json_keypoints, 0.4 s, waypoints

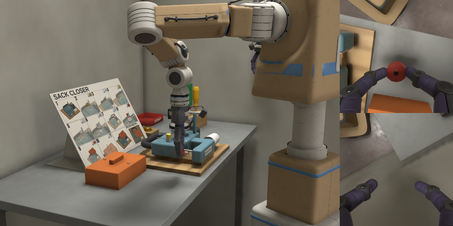R 483 -395 250, 5 -2 -100, 99 -14 5, 58, tips 0 -38 146, 0 37 147. L 253 340 92, -1 0 -100, -62 79 0, 24, tips 0 21 146, 0 -20 147. Base. Camera -679 1217 512, 72 -65 -23, -67 -74 0
{"right": {"points": [477.1, -392.9, 370.0, 444.8, -390.0, 248.0, 521.8, -400.6, 252.3], "thumb": [0.0, -37.5, 146.0], "index": [0.0, 37.0, 146.6]}, "left": {"points": [253.4, 339.8, 212.0, 239.0, 357.1, 92.1, 266.2, 322.4, 91.9], "thumb": [0.0, 20.5, 145.6], "index": [0.0, -20.2, 146.6]}, "base": [0.0, 0.0, 0.000]}

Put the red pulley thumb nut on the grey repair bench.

{"right": {"points": [478.3, -394.4, 369.9, 444.6, -390.8, 248.3, 522.1, -401.5, 251.7], "thumb": [0.0, -37.7, 145.8], "index": [0.0, 37.3, 146.0]}, "left": {"points": [252.0, 339.9, 137.1, 245.4, 352.5, 17.0, 259.0, 326.3, 17.1], "thumb": [0.0, 5.7, 140.0], "index": [0.0, 2.9, 137.3]}}
